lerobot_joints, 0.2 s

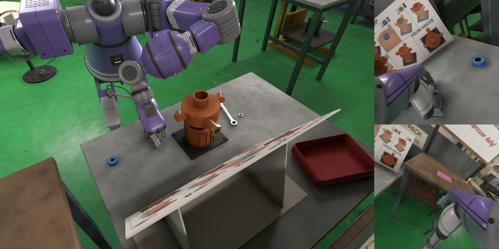R joints 29 83 48 112 87 -96 17, 420 -434 217, 0 0 -100, 100 0 0, 96, tips 15 -12 123, 21 106 124, 4 106 125, -13 107 122. L joints 138 23 -113 124 56 -85 118, 479 27 -4, 0 0 -100, -98 -20 0, 11, tips 18 -28 106, 18 -65 107, 7 -44 69, -10 -41 61. Torso joints 291. Base. Camera 959 -34 550, -66 24 -71, 36 93 -2
{"right_j1.pos": 28.6, "right_j2.pos": 83.1, "right_j3.pos": 48.0, "right_j4.pos": 112.2, "right_j5.pos": 87.0, "right_j6.pos": -96.0, "right_j7.pos": 17.1, "right_grip.pos": 100, "right_thumb_x.pos": 14.9, "right_thumb_y.pos": -12.0, "right_thumb_z.pos": 123.1, "right_index_x.pos": 21.1, "right_index_y.pos": 105.6, "right_index_z.pos": 124.2, "right_middle_x.pos": 3.9, "right_middle_y.pos": 106.3, "right_middle_z.pos": 125.3, "right_ring_x.pos": -12.6, "right_ring_y.pos": 106.7, "right_ring_z.pos": 121.6, "left_j1.pos": 138.0, "left_j2.pos": 23.2, "left_j3.pos": -112.7, "left_j4.pos": 123.7, "left_j5.pos": 55.6, "left_j6.pos": -84.5, "left_j7.pos": 118.2, "left_grip.pos": 12, "left_thumb_x.pos": 17.6, "left_thumb_y.pos": -27.9, "left_thumb_z.pos": 106.4, "left_index_x.pos": 17.8, "left_index_y.pos": -65.0, "left_index_z.pos": 107.5, "left_middle_x.pos": 6.6, "left_middle_y.pos": -43.7, "left_middle_z.pos": 68.8, "left_ring_x.pos": -10.2, "left_ring_y.pos": -40.8, "left_ring_z.pos": 61.3, "t1.pos": 290.5, "forward.pos": 0.0, "left.pos": 0.0, "turn_left.pos": 0.0}

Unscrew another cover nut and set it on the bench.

{"right_j1.pos": 28.6, "right_j2.pos": 83.1, "right_j3.pos": 48.0, "right_j4.pos": 112.2, "right_j5.pos": 87.0, "right_j6.pos": -96.0, "right_j7.pos": 17.1, "right_grip.pos": 100, "right_thumb_x.pos": 14.9, "right_thumb_y.pos": -12.0, "right_thumb_z.pos": 123.1, "right_index_x.pos": 21.1, "right_index_y.pos": 105.6, "right_index_z.pos": 124.3, "right_middle_x.pos": 3.9, "right_middle_y.pos": 106.3, "right_middle_z.pos": 125.3, "right_ring_x.pos": -12.6, "right_ring_y.pos": 106.7, "right_ring_z.pos": 121.6, "left_j1.pos": 138.0, "left_j2.pos": 23.2, "left_j3.pos": -112.6, "left_j4.pos": 123.7, "left_j5.pos": 55.7, "left_j6.pos": -84.5, "left_j7.pos": 118.2, "left_grip.pos": 12, "left_thumb_x.pos": 17.6, "left_thumb_y.pos": -28.3, "left_thumb_z.pos": 106.3, "left_index_x.pos": 17.2, "left_index_y.pos": -67.7, "left_index_z.pos": 107.5, "left_middle_x.pos": 6.6, "left_middle_y.pos": -43.7, "left_middle_z.pos": 73.2, "left_ring_x.pos": -10.2, "left_ring_y.pos": -40.3, "left_ring_z.pos": 64.7, "t1.pos": 290.5, "forward.pos": -0.1, "left.pos": 0.0, "turn_left.pos": 0.0}
